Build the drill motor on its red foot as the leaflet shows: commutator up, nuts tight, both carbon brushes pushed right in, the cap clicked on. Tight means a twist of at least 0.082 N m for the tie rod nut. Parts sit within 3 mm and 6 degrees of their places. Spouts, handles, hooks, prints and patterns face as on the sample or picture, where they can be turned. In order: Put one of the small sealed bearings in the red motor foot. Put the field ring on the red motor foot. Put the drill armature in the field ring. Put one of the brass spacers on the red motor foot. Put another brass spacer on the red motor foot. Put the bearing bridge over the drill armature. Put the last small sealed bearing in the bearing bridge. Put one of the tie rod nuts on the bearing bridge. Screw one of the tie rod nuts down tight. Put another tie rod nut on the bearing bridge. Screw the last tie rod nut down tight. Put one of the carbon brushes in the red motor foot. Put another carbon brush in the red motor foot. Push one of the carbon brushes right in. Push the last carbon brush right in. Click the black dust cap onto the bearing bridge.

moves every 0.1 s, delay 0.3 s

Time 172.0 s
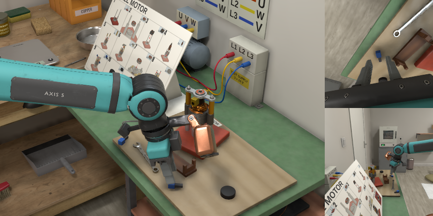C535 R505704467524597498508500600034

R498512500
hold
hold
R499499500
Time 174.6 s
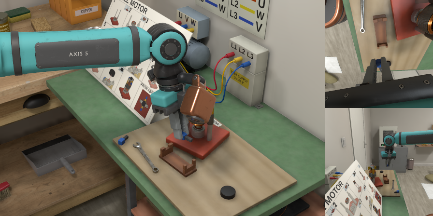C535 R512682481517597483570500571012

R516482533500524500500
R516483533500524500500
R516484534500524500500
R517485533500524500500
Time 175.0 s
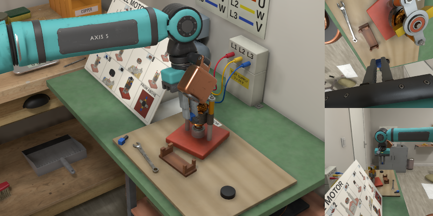C535 R518675492512597478588500548012

R517486534500524500500
R517487534500524501500
R517488535501524501500
R517489535501524500500
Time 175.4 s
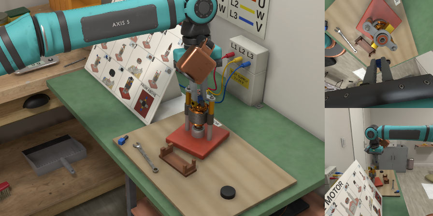C535 R523670503506597476598500522012

R517490535500524500500
R517492535500523500500
R517496535500523500500
R517500533500523500500
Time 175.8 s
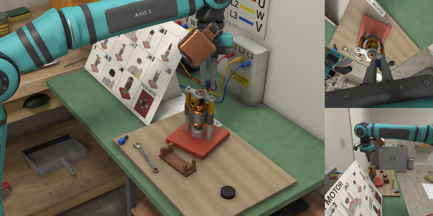C535 R529666515498597476600500494012

R513508528500521500500
R509516520501520500500
R503524511501519500500
R500528503501519500500
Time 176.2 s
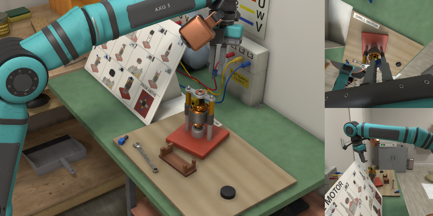C535 R535665527492597476594500467012

R497527499500516500500
R496523496500512500500
R493515493500507500500
R491508490
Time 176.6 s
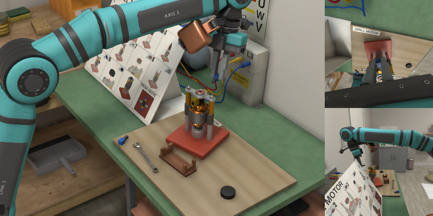C535 R536673531487597479585500447012

R492503491
hold
hold
hold
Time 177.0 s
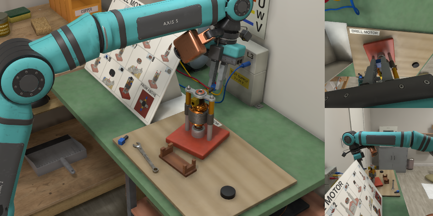C535 R534679529485597480580500440012

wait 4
R499499498500501500500
R498498497501502500500
hold
hold
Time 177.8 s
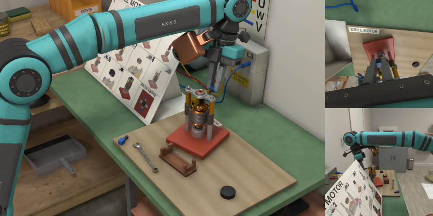C535 R534679528485597480580500440012

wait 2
R498499498
R497499497500500499500
R496499496
R496499496
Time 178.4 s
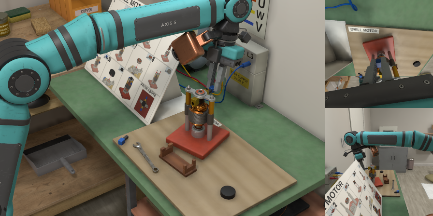C535 R534679528485597481579501438012

hold
hold
hold
hold
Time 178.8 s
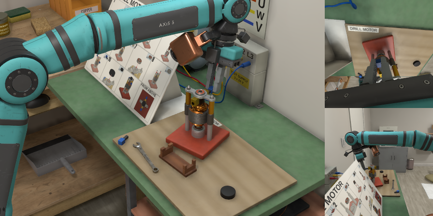C535 R533679527486597481579500439012

R498499497
R496499495
R495499494
R494499493
hold
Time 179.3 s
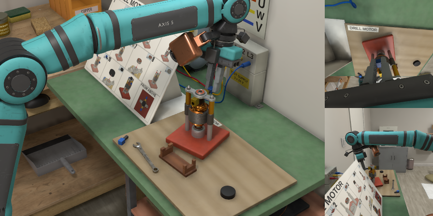C535 R533679526486597482579500439012

R496500495499500501500
hold
hold
hold
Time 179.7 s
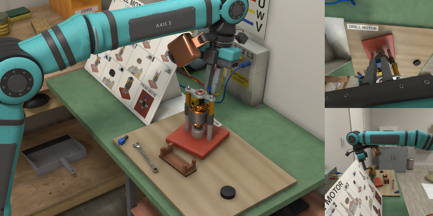C535 R532679525486597482579500439012

R499499498
R499499499499500500510
R499499499499500500507
hold
hold
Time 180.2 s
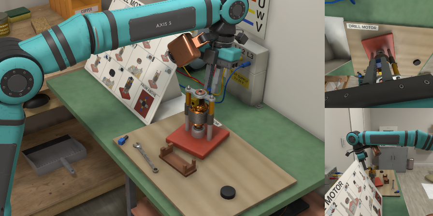C535 R532679525486597481579500439013

hold
R500499500
hold
hold
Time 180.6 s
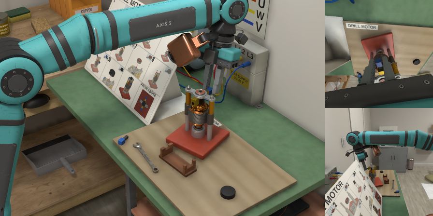C535 R532679525486597481579499439019

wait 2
R499493499500499500500
R499486499500496501500
R498481498499491501500
R496479497498485502500
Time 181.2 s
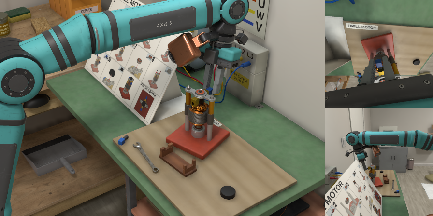C535 R532679525486597481579499439019

R493479496497481502500
R490479495496478502500
R486481494496477502500
R483483493495477501514
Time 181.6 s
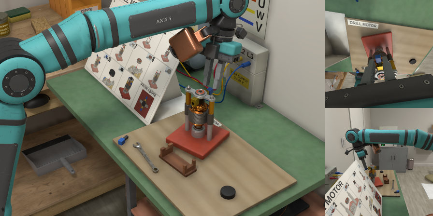C535 R532674525486597478584500446019

R481487492495477501500
R480490491495477501500
R479493492495477501500
R479495492496477500500
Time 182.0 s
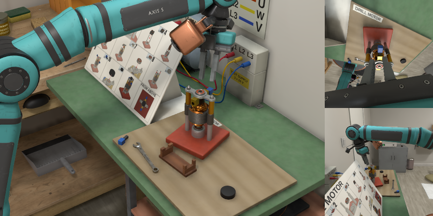C535 R528668523490595471595500469023

R479497492496477500500
R479498491496477500500
R478499491495477499500
R479500492495477499500
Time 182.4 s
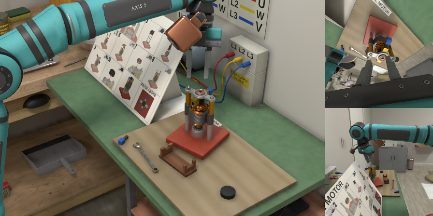C535 R521666520498593464600500495033

R479500492495477499500
R480501492496477499500
R480502492496477498500
R479502492496477498500
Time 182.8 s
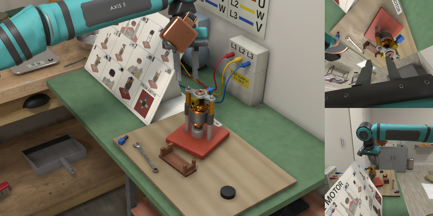C535 R514666517509591460597500522033

R479502493496477497500
R480503494496477497500
R480503494497477497500
R480504494497477497500
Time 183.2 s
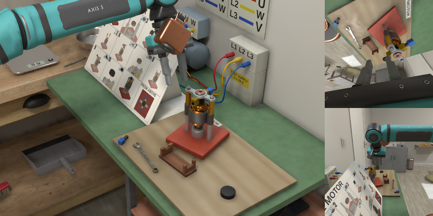C535 R508666515521589460588500548033

R480505494497477497500
R481505494497477496500
R481506495498477496500
R480506495498477496500
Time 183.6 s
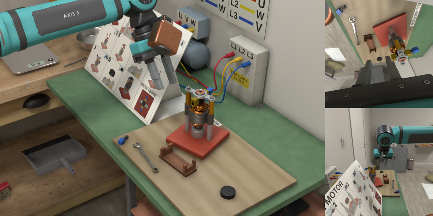C535 R501668513535586463572500569033

R480506495498477496500
R480507496498477496500
R481508496499477496500
R481510497499477496500
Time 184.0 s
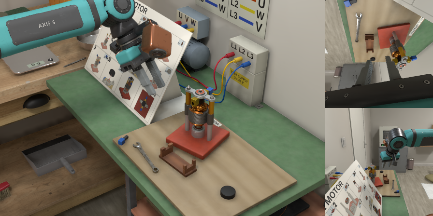C535 R495670511547584472551500586033

R482510497500476495500
R482511497500476495500
R482512497500477495500
R482513498500477495500
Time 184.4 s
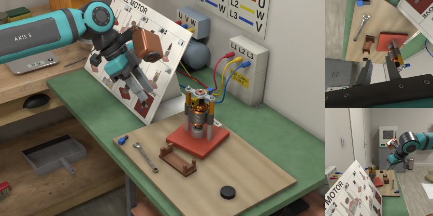C535 R489673510557581484526501596033

R483514499500477495500
R484515499501477496500
R485516499501477496500
R485517499502477496500
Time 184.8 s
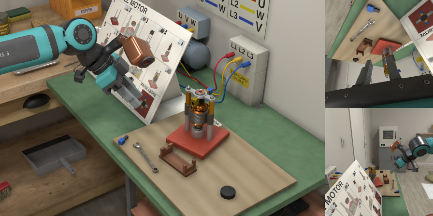C535 R483678509563577500499501600033

R486518500502476496500
R487519500502476496500
R488519501502477496500
R489520501502477496500
